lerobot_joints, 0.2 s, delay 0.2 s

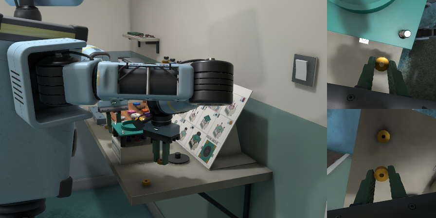R joints 102 45 -110 125 -100 74 -113, 341 -181 73, 0 0 -100, -26 97 0, 24. L joints 111 42 -121 119 91 -56 148, 363 159 72, -4 -18 -98, -97 26 -1, 23. Torso joints 510. Base. Camera -271 -1024 529, 57 78 -27, 81 -59 1
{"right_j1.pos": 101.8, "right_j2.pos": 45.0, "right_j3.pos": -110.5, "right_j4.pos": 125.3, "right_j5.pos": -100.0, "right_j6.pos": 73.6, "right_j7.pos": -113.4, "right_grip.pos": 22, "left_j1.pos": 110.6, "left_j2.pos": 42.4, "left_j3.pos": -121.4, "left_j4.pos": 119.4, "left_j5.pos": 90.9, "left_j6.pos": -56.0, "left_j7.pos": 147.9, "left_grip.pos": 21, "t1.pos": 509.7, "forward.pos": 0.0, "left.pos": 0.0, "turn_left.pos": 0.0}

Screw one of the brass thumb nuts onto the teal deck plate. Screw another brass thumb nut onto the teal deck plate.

{"right_j1.pos": 107.1, "right_j2.pos": 37.1, "right_j3.pos": -104.2, "right_j4.pos": 124.5, "right_j5.pos": -90.6, "right_j6.pos": 78.6, "right_j7.pos": -108.3, "right_grip.pos": 16, "left_j1.pos": 119.4, "left_j2.pos": 42.4, "left_j3.pos": -116.2, "left_j4.pos": 121.8, "left_j5.pos": 103.7, "left_j6.pos": -64.4, "left_j7.pos": 132.3, "left_grip.pos": 16, "t1.pos": 508.8, "forward.pos": 0.0, "left.pos": 0.0, "turn_left.pos": 0.0}
